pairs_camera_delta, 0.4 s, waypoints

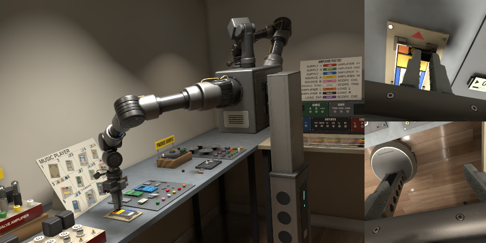R 356 -217 2244, 9 98 16, 55 -19 82, 110. L -276 360 1606, 9 98 17, 52 -19 83, 14. Base. Camera 623, -9 -98 -16

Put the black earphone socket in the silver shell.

R: position x=+0 y=+0 z=+0 | L: position x=+0 y=+5 z=+1 rotation rx=-0.1 ry=-0.7 rz=+0.2 grip=-3 | base forward=+0 left=+0 turn_left=+0.0
